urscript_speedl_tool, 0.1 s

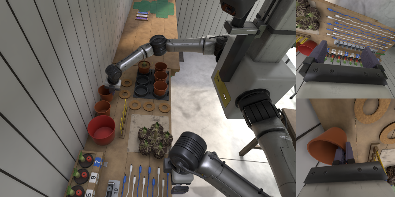R -185 860 776, -13 99 1, 99 14 -8, 6. L 122 580 180, 0 100 0, 2 0 -100, 94. Base. Camera 956, 4 76 65, 100 -6 0

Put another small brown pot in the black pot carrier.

speedl(in_tool([0.074, 0.075, -0.042, 0.00, 0.00, 0.00]), a=5) # right
rq_move(242) # right
speedl(in_tool([0.000, 0.000, 0.000, 0.00, 0.00, 0.00]), a=5) # left
rq_move(0) # left
set_base([0.000, 0.000, 0.00])
